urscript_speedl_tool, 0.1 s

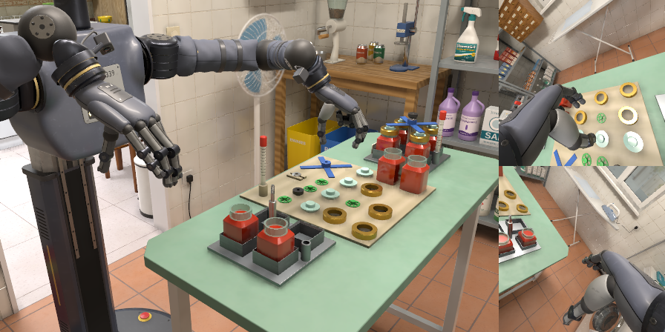R -167 270 625, 0 100 0, 96 -1 -28, 96, tips 15 -12 123, 21 106 124, 4 106 125, -13 107 122, -28 104 102. L 211 376 1033, 0 100 0, -97 0 26, 60, tips 15 -9 124, 24 -84 125, 6 -84 126, -10 -41 66, -22 -39 60. Base. Camera 557, 0 39 92, 100 1 0

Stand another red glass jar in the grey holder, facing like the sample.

speedl(in_tool([0.000, 0.000, 0.000, 0.00, 0.00, 0.00]), a=5) # right
rq_move(0) # right
set_thumb([0.000, 0.000, 0.000]) # right
set_index([0.000, 0.000, 0.000]) # right
set_middle([0.000, 0.000, 0.000]) # right
set_ring([0.000, 0.000, 0.000]) # right
set_little([0.000, 0.000, 0.000]) # right
speedl(in_tool([-0.187, -0.148, -0.002, 0.03, -0.01, -0.22]), a=5) # left
rq_move(95) # left
set_thumb([0.000, 0.000, 0.000]) # left
set_index([0.000, 0.000, 0.000]) # left
set_middle([0.000, 0.000, 0.000]) # left
set_ring([0.000, 0.000, 0.000]) # left
set_little([0.000, 0.000, 0.000]) # left
set_base([0.000, 0.000, 0.00])
